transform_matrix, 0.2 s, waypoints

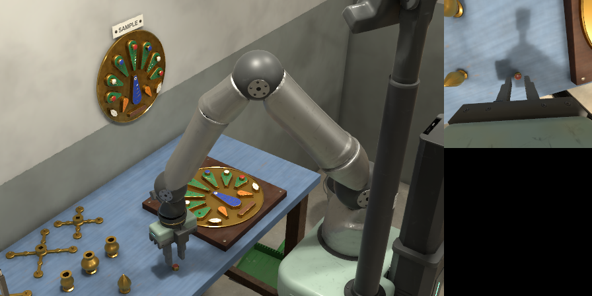R 393 250 40, 0 0 -100, -27 -96 0, 27. Camera -382 1093 1124, 50 -67 -55, -80 -60 0
matrix: 0.963 -0.270 -0.001 0.393 -0.270 -0.963 -0.004 0.250 0.000 0.004 -1.000 0.040; gripper: 0.027

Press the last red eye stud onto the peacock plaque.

matrix: 0.963 -0.269 -0.001 0.394 -0.269 -0.963 -0.003 0.249 0.000 0.003 -1.000 0.031
